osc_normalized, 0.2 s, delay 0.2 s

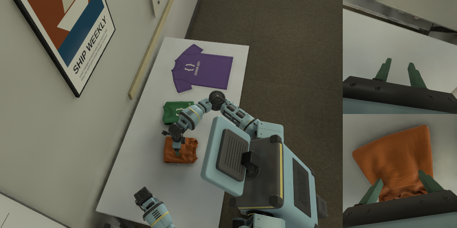R 567 -206 51, 1 1 -100, 4 -100 0, 90. L 649 191 96, 1 -4 -100, 100 -1 2, 43. Base. Camera 298 553 1638, 19 -52 -83, -98 -19 -10

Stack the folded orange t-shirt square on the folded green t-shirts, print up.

[0.047, -0.021, 0.080, -0.009, -0.009, 0.128, -0.45, 0.000, 0.000, 0.000, 0.000, 0.000, 0.000, 0.22, 0.000, 0.000, 0.000]
